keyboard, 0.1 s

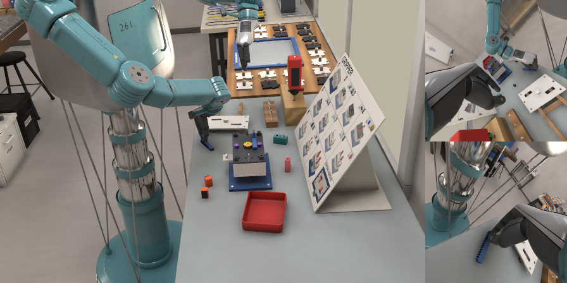R -96 771 1341, 0 100 0, -41 0 91, 0, tips 15 38 125, 16 56 126, 7 44 71. L 53 580 1449, 0 100 0, 12 0 99, 5, tips 15 -32 124, 15 -61 126, 7 -44 74. Base. Camera 1599, -4 51 86, 100 9 0

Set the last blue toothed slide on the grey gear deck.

R> middle 0 0 -2 L> x1
